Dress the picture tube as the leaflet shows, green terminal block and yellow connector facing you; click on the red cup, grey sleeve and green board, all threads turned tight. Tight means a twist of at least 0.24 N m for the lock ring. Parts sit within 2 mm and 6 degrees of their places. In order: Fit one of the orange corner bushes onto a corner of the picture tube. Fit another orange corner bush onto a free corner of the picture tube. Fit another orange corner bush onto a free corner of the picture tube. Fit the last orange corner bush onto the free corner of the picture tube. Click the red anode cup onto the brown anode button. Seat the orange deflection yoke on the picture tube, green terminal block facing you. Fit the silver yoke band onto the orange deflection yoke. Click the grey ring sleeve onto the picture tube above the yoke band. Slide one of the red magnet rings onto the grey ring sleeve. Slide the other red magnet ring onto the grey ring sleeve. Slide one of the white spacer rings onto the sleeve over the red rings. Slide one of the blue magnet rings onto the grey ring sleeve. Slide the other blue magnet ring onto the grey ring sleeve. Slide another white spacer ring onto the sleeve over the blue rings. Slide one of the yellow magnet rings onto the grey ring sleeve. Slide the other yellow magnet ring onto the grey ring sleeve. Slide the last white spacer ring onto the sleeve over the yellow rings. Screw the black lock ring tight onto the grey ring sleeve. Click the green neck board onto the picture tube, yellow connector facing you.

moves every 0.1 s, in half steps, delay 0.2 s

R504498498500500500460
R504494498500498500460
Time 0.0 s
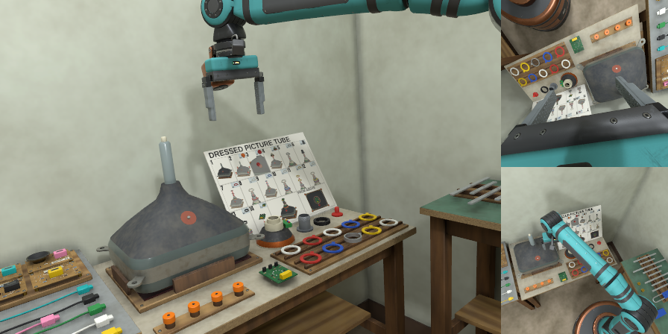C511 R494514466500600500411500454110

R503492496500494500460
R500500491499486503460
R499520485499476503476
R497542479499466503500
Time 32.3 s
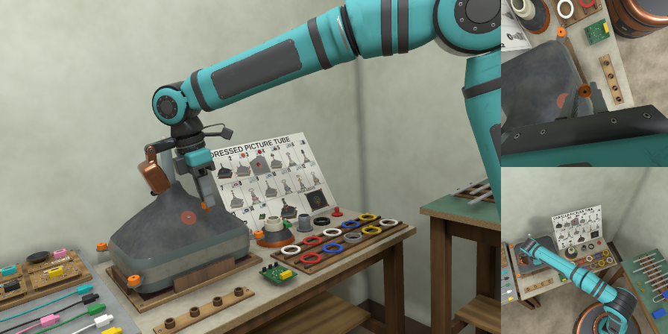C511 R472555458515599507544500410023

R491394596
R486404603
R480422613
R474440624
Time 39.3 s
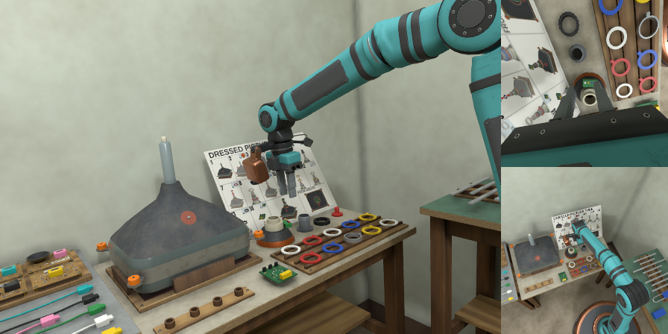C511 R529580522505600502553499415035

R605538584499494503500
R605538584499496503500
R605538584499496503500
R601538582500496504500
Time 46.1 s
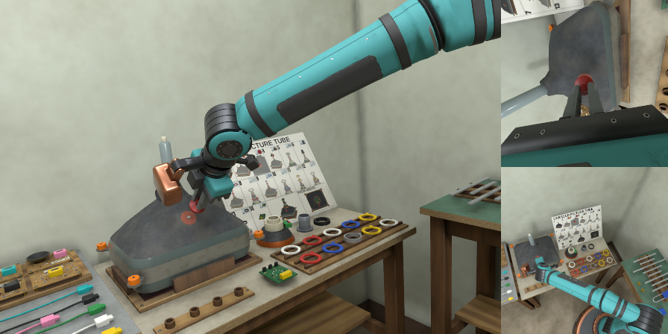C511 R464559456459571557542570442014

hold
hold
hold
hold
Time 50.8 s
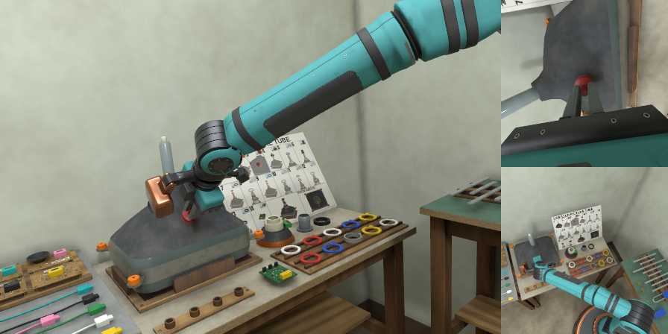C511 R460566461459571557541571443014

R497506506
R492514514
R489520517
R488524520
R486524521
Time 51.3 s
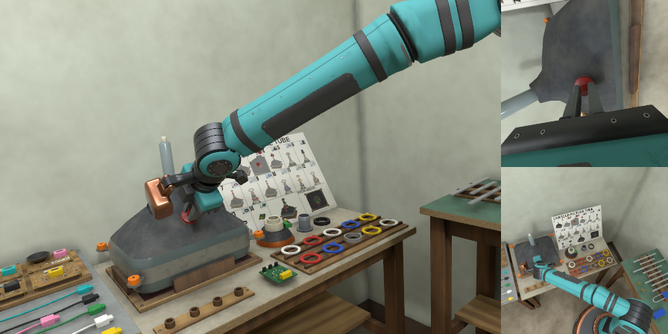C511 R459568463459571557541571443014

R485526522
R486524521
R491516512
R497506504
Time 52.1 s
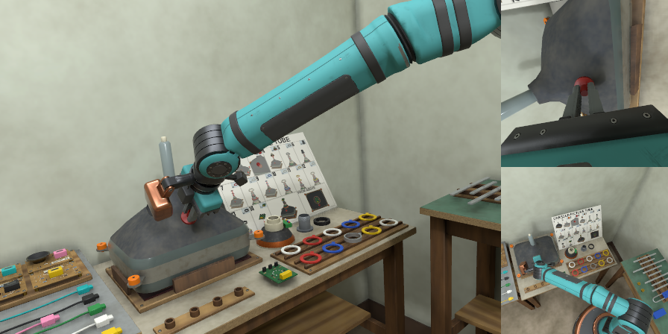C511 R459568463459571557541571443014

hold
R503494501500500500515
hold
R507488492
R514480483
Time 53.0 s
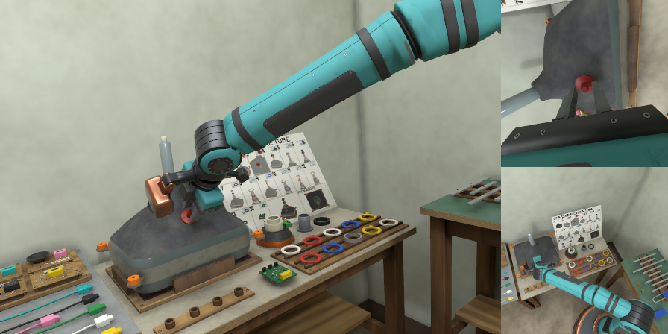C511 R462564460459571557543570443050

R549492539508474473500
R555500552509468470500
R557508558510466467500
R558514560510464467500
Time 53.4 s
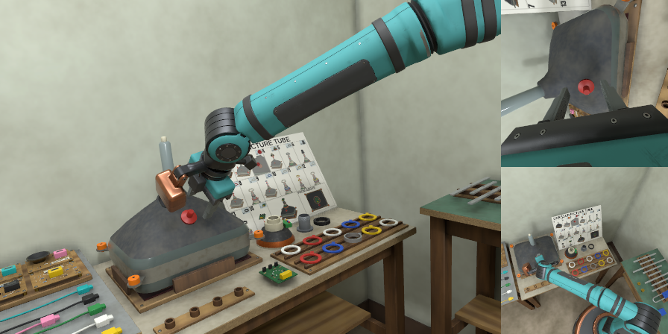C511 R468562463461573555556567451059

R558516560510464467500
R555518559510464467500
R557520558508462468500
R557522558507462467500
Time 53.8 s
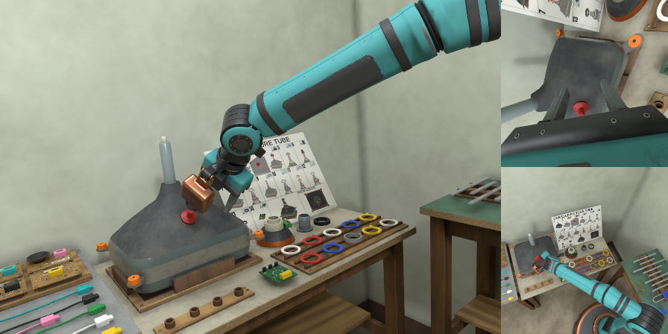C511 R477564473464578551576556469059

R558524560508462468500
R557526558508462468500
R557528558506460469500
R557528558506460469500
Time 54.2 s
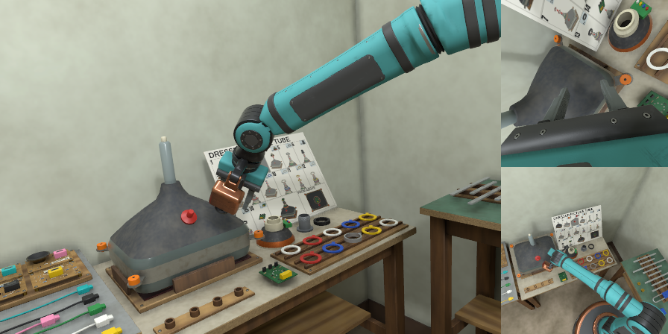C511 R486569484467582547590542490059

R557526558506460469500
R555526559507460471500
R554528557505460472500
R554528557504458473500
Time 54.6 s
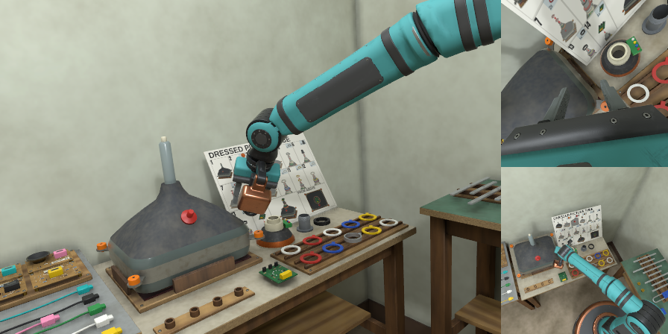C511 R496574495472586543596523516059

R556528556504458473500
R554528553504460475500
R544530544504466477500
R534530534502474483500
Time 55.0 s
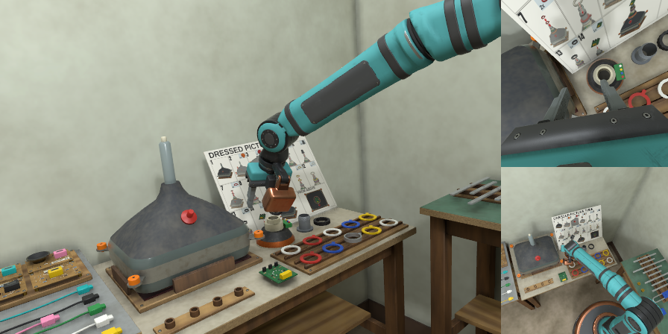C511 R505580505476589538591508540059

R520524521500484488500
R512516509
hold
R502502499
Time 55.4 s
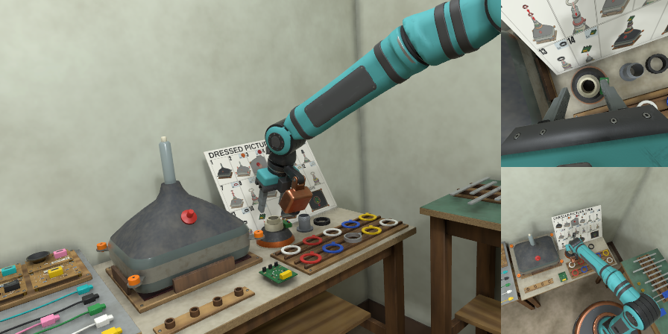C511 R509584509478591536586501551059

hold
hold
hold
hold
hold
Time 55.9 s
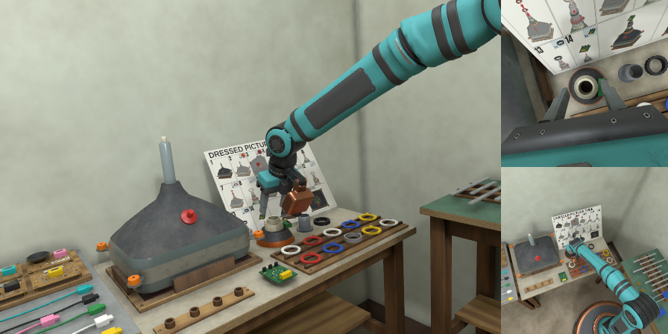C511 R509585509479591536586500551059

R502512499500494500500
R502526499500492500500
R502538499500492500500
R502538499
R503526496500496500500
hold
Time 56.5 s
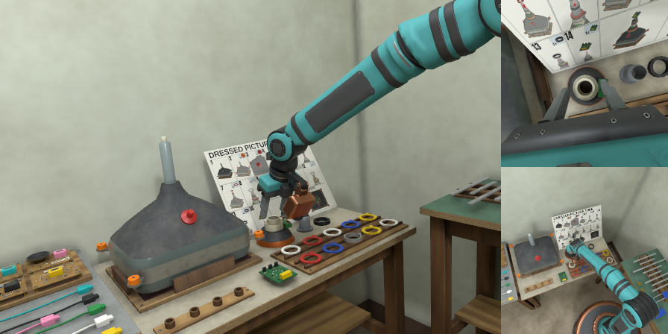C511 R509590509477591535584500554059

R502500499
R502496499501500502470
hold
hold
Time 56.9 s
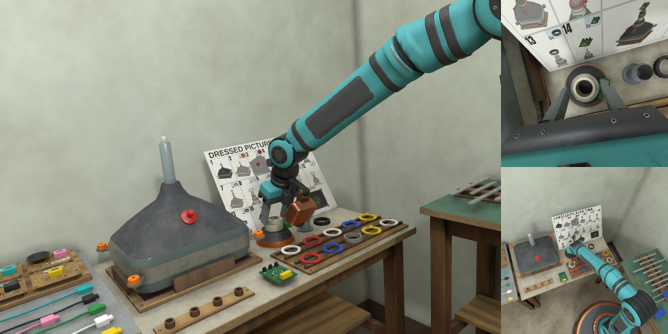C511 R509592509477591535583500555053

hold
R502496499
R502484499500502500500
R500468500
R494434497497508499500
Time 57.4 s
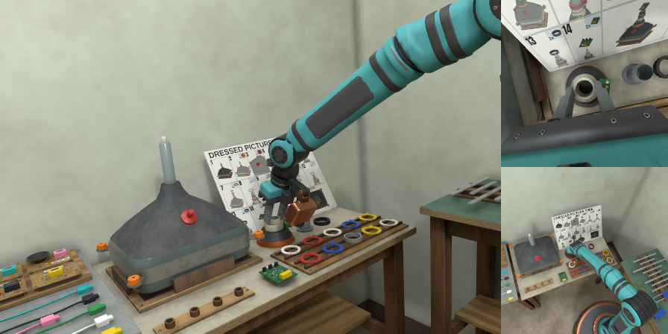C511 R509592509477591535584500555038

R486406492497516499500
R476384486497522499500
R465374482497526499500
R457370480497528499500
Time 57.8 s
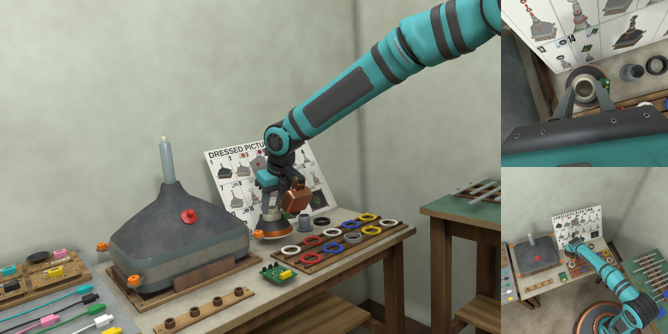C511 R506577508481592535588500547038

R452370478497528499500
R451372477498530501500
R448374476498530501500
R448374476498530501500
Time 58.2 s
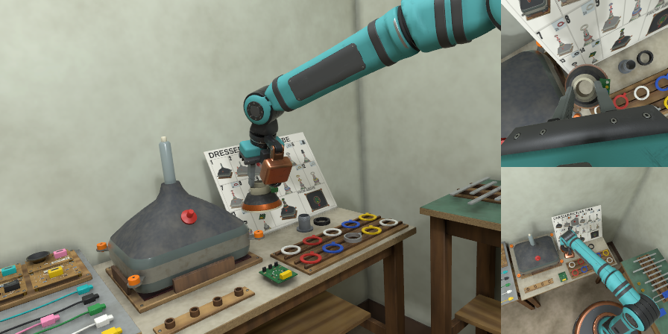C511 R499558505487592536594500533038

R448374476498528501500
R447376474500528500500
R445378475500530500500
R441380471502530499500
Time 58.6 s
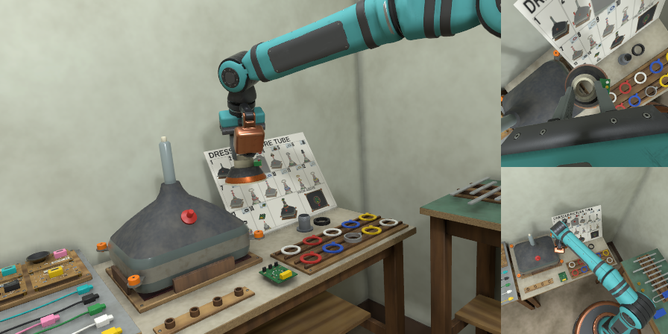C511 R490538501494593537599500516038

R435384472502532499500
R427388467502532499500
R422394465503532501500
R415402462503530501500
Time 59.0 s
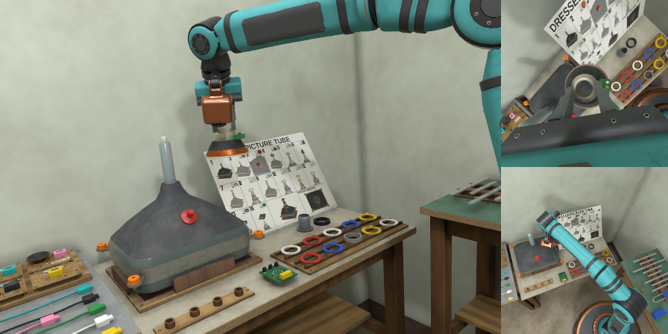C511 R478516495502593537600499495038

R411412457504530500500
R403422455504530500500
R397434453504530500500
R401454456504530500500
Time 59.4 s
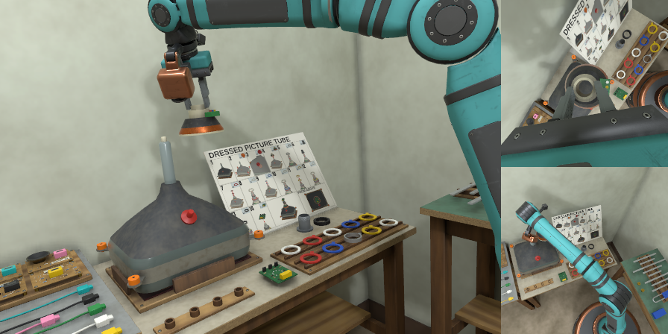C511 R464503489509592538598499480038

R412476459506528499500
R435504469506524499500
R462520480504518500500
R485524490503510501500
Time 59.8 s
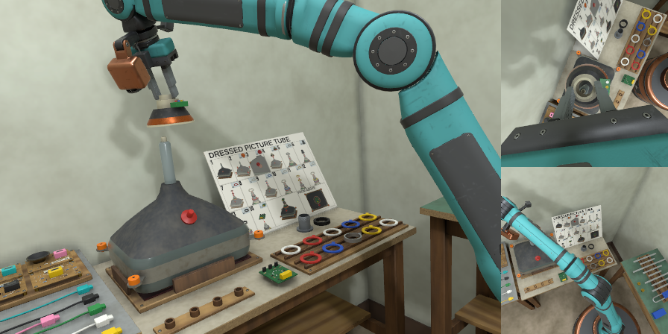C511 R447499481516591539593500462038

R497516495
R504506498500502500500
hold
hold
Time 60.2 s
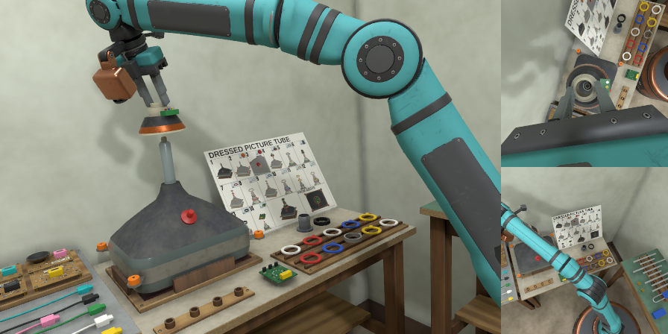C511 R446503480517591539591500459038

hold
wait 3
R502506499
R502522499498500501500
R502548499
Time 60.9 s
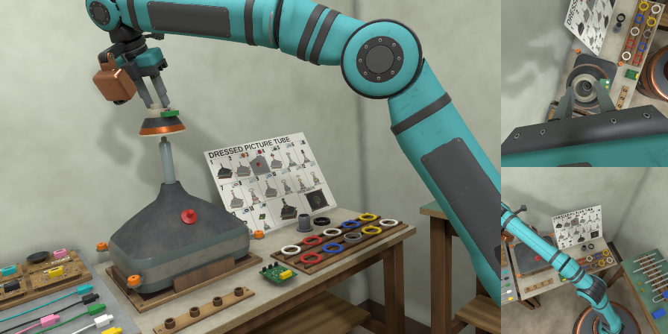C511 R446504481517591538591500459038

R504566498
R504570498
R504562498
R504552498500504500500
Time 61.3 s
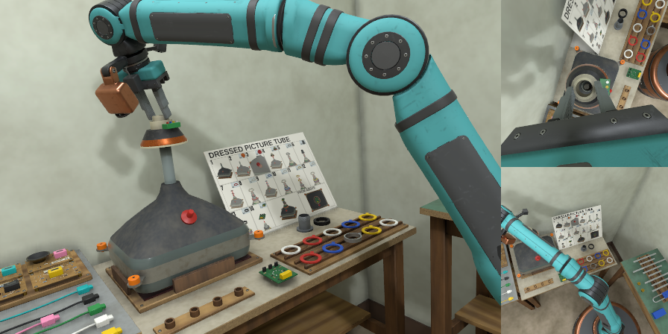C511 R446515481517591538591500459038

R504550498500510500500
R504566498500520500500
R502584499500528500500
R502592499501532502500
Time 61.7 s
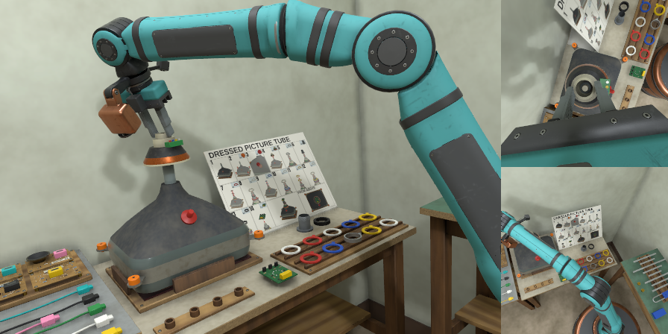C511 R446524481519591537589500455038

R502590499500532500500
R504572498500522500500
R504552498500514500500
R504530498
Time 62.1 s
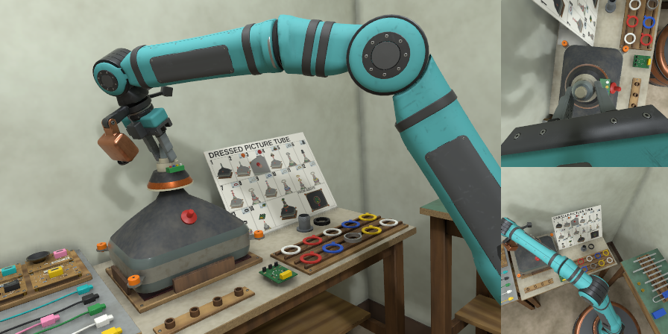C511 R446539481525591533580500439038

R502512499
hold
R502498499
hold
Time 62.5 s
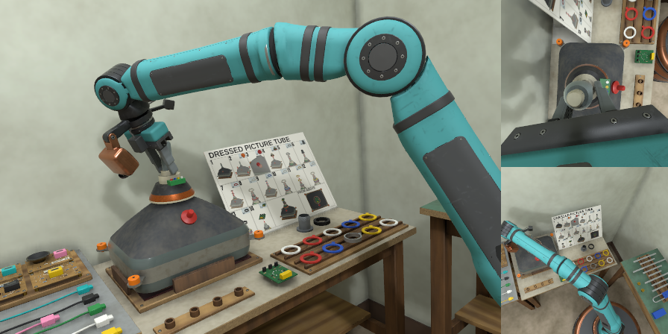C511 R446544481526591532578500438038

hold
R502500499498500501520
hold
hold
hold
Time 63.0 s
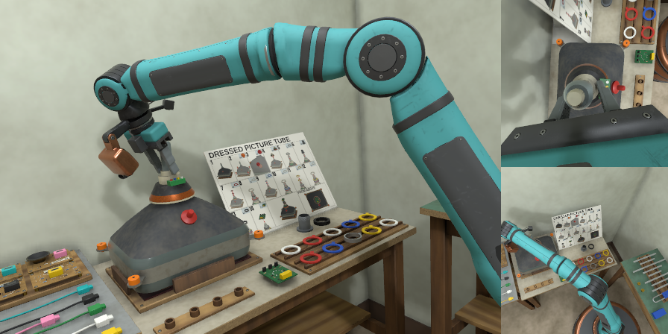C511 R446544481526591532578500438058

R504488498
R504474498500498500500
R504448498
R502416499500496500500
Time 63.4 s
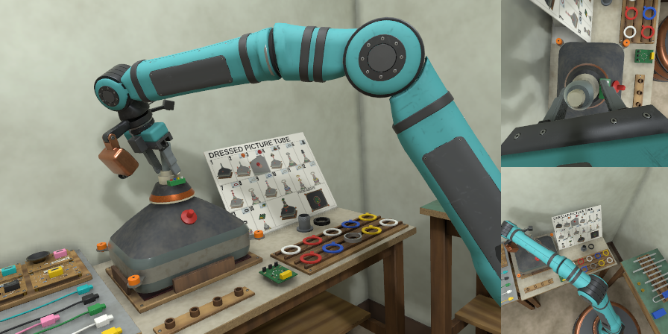C511 R446543481526591532578500438058

R507386501501496502500
R517370502501494502500
R538378502500494500500
R564404504500494500500
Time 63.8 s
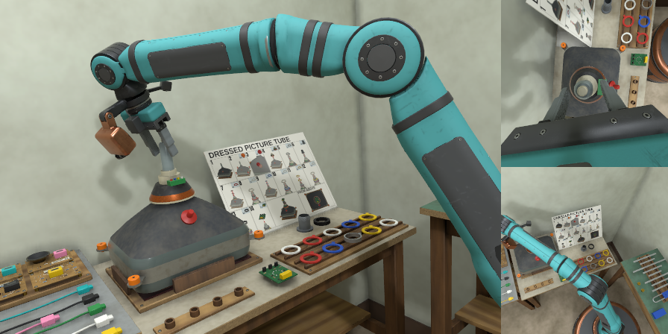C511 R447524481524591533580500440058

R590442506502494499500
R616478508502494499500
R630508509502494499500
R636532511500494500500
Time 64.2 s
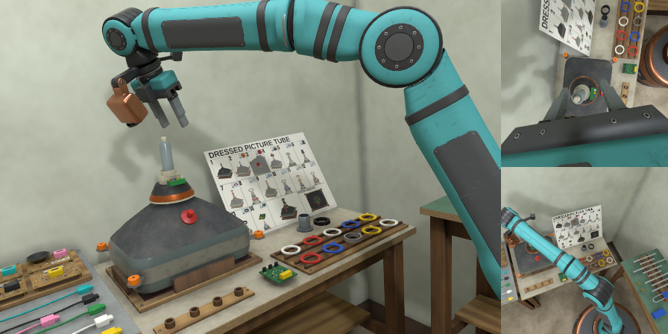C511 R462515482523591534582500443058

R633548510
R630560509500494500500
R625570507500494500500
R620576507500494500500
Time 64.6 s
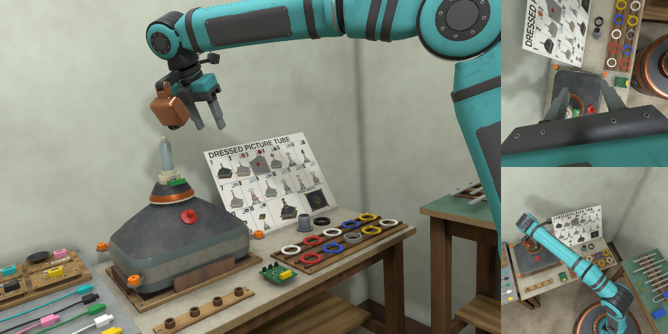C511 R481522484522591535584500445058

R616582508500494500500
R613584507
R610588506500494500500
R610588506500494500500
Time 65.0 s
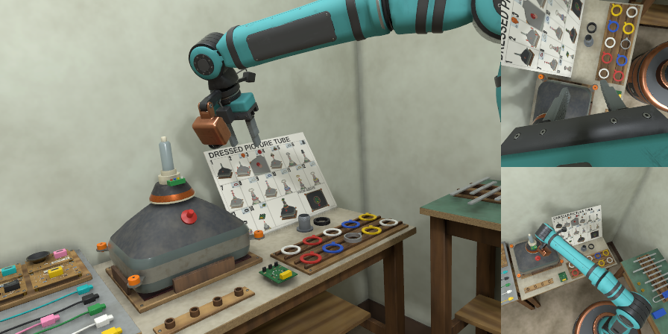C511 R503538486521591536586500449058

R610588506500494500500
R611588508500494500500
R610588506
R610588506500494500500
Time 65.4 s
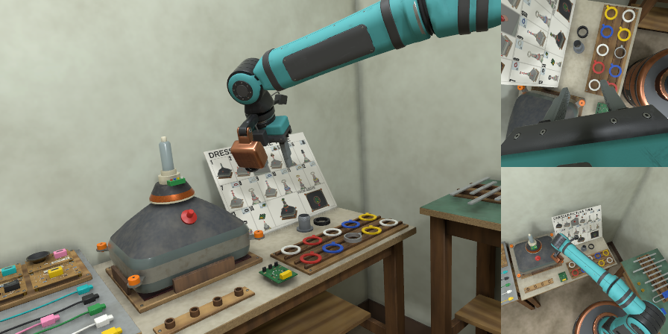C511 R519552487520591537587500451058

R610588506
R609588509500494500500
R609590509500494500500
R609592507500494500500
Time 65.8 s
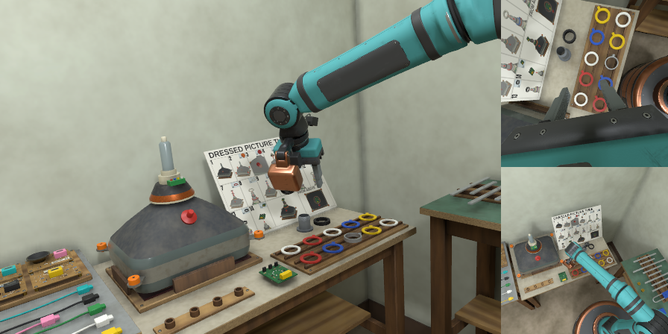C511 R537567489519591537589500454058

R603594505500494500500
R593598504
R574592503502496499500
R551580502502496499500
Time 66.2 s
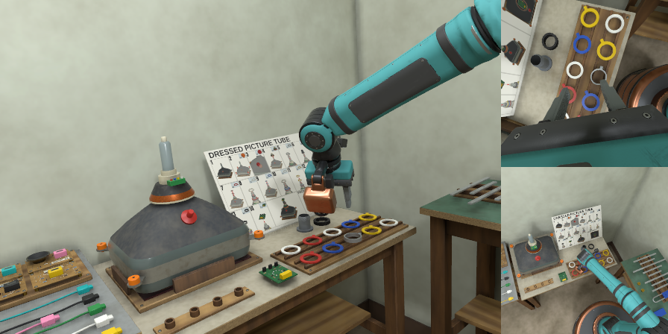C511 R555584490518591538590500457058

R528558501
R513536500
R504518500
hold
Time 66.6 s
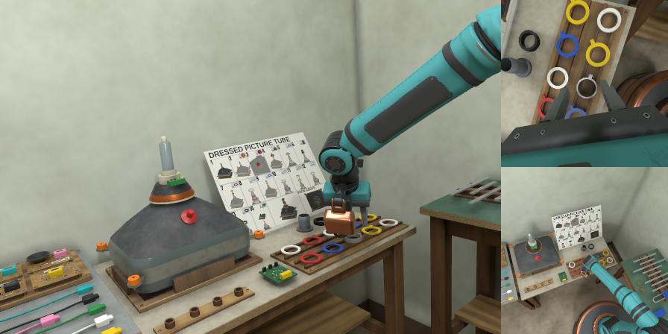C511 R561596491517591539591500459058

hold
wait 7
R499498498
hold
hold
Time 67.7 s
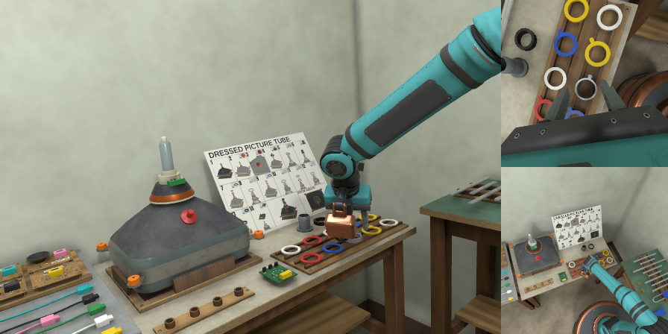C511 R561596491517591539591500459058

hold
R500512496
R499524494
R497536495
R500536496
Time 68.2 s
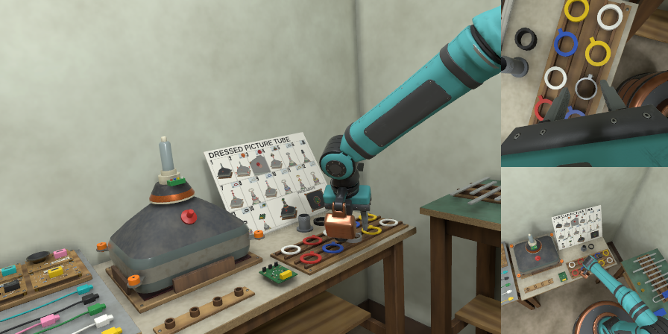C511 R561597491517591539591500459058

R501524497
R501510497
hold
R501498497500500500481
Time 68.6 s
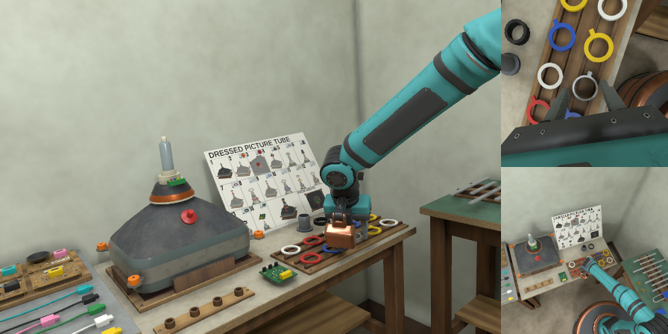C511 R561603490517591539591500459058

hold
R502498499
hold
R500496500
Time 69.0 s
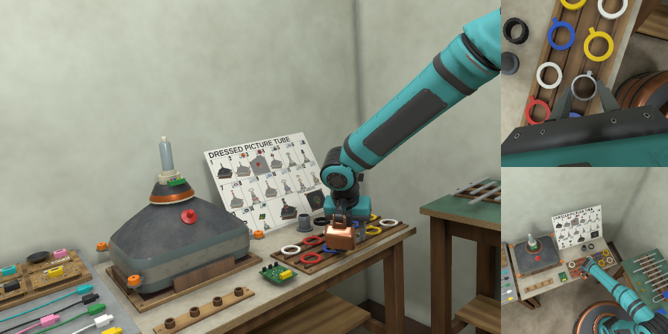C511 R561603490517591539591500459046

R497484499500500500492
R490468499
R466446496
R438428495
R412416493
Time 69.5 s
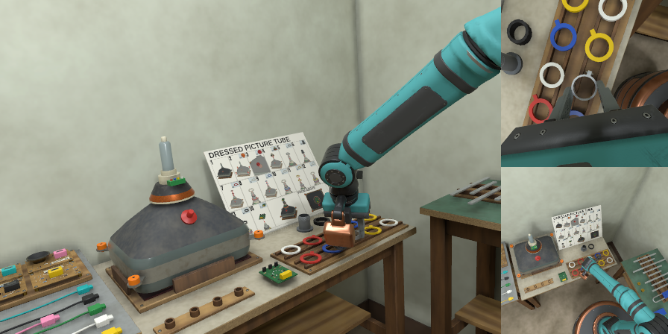C511 R559599490517591539591500459045

R398412492
R390410490
R390410490
R388410490
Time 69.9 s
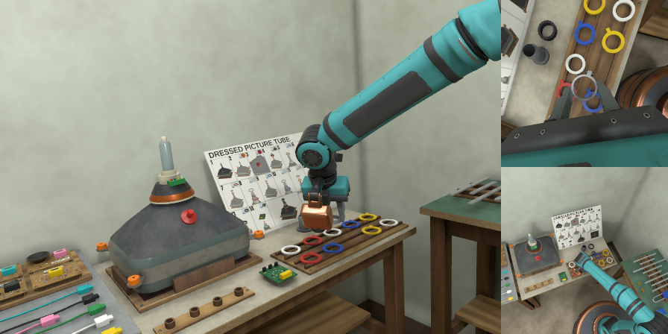C511 R543585489518590539591500459045

R390410490
R388410490
R390412490
R388410490
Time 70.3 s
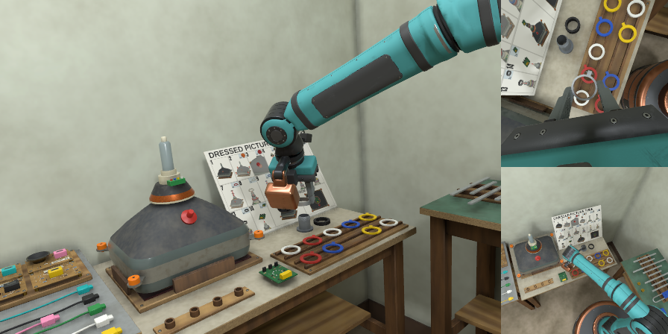C511 R524570487518591539591500459045

R390412490
R389410492
R391410491
R391410491
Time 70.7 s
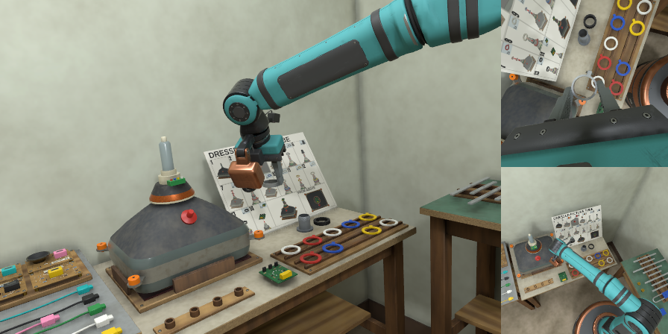C511 R505555485518591539591500459045

R391410491
R391410491
R391410491
R390410490
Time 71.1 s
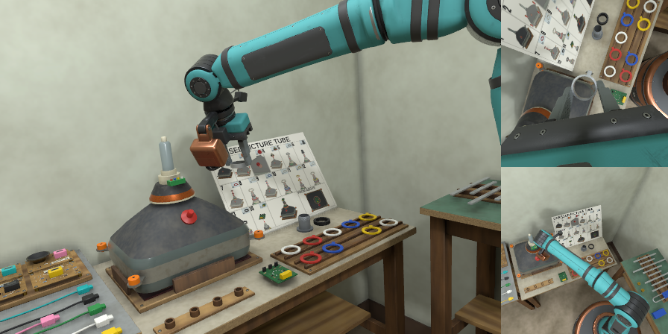C511 R486540484518591538591500459045

R391410491
R389410492501498502500
R391412493
R393424492
